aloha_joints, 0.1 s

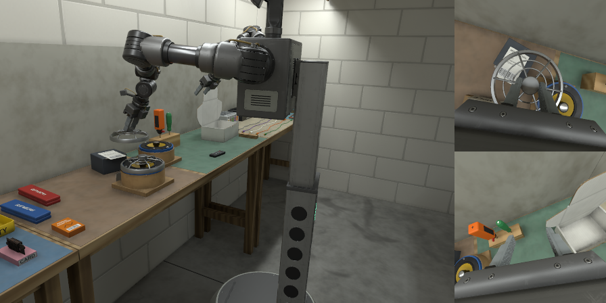R joints 127 56 -133 136 -72 -39 5, 513 -422 311, 67 -24 -71, -34 -94 0, 64. L joints 98 8 -113 84 -58 -17 -21, 656 60 196, 48 -6 -88, -13 -99 0, 34. Torso joints 869. Base. Camera -191 1304 531, 29 -91 -29, -95 -31 3
[1.703, 0.137, -1.976, 1.469, -1.018, -0.304, -0.372, 0.31, 2.218, 0.974, -2.316, 2.371, -1.253, -0.676, 0.084, 0.58, 0.869, 0.000, 0.000, 0.000]

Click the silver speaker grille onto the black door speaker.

[1.692, 0.026, -1.975, 1.449, -1.043, -0.316, -0.295, 0.20, 2.218, 0.976, -2.316, 2.371, -1.252, -0.676, 0.081, 0.58, 0.869, 0.000, 0.000, 0.000]
